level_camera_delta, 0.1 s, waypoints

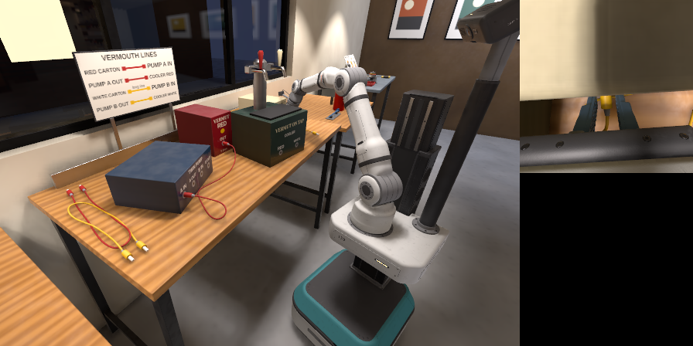R 130 449 1353, -33 92 20, 53 1 85, 25. Base. Camera 507, 0 49 87, 100 0 0

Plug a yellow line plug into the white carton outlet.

R500500500500499500505 B500500500
